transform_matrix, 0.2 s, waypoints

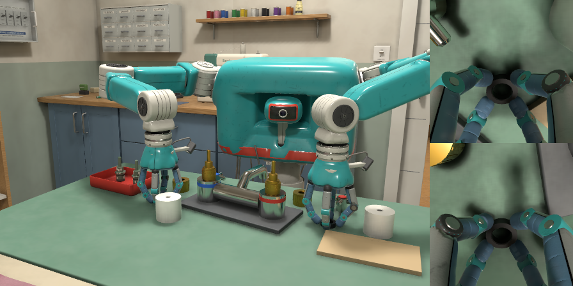R 516 -189 13, 0 0 -100, 97 25 0, 27, tips 0 -20 124, 20 0 124, 0 21 124, -21 0 124. L 503 180 13, 1 1 -100, 5 100 1, 27, tips 0 21 123, 20 0 124, 0 -20 124, -20 0 124. Base. Camera 1262 230 338, -91 -35 -23, -36 93 0
right matrix: -0.245 0.969 0.000 0.516 0.969 0.245 0.003 -0.189 0.003 0.001 -1.000 0.013; gripper: 0.027; thumb: 0.000 -0.020 0.124; index: 0.020 0.000 0.124; middle: 0.000 0.021 0.124; ring: -0.021 0.000 0.124
left matrix: -0.999 0.045 0.007 0.503 0.045 0.999 0.007 0.180 -0.006 0.007 -1.000 0.013; gripper: 0.027; thumb: 0.000 0.021 0.123; index: 0.020 0.000 0.124; middle: 0.000 -0.020 0.124; ring: -0.020 0.000 0.124
base: 0.000 0.000 0.000

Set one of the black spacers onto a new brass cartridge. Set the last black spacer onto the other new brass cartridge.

right matrix: -0.245 0.969 -0.005 0.516 0.969 0.245 0.000 -0.190 0.001 -0.005 -1.000 0.010; gripper: 0.012; thumb: 0.000 -0.014 0.121; index: 0.012 0.000 0.120; middle: 0.000 0.012 0.120; ring: -0.012 0.000 0.120
left matrix: -0.999 0.045 0.007 0.504 0.045 0.999 0.007 0.180 -0.007 0.007 -1.000 0.012; gripper: 0.012; thumb: 0.000 0.016 0.121; index: 0.011 0.000 0.120; middle: 0.000 -0.011 0.120; ring: -0.011 0.000 0.120
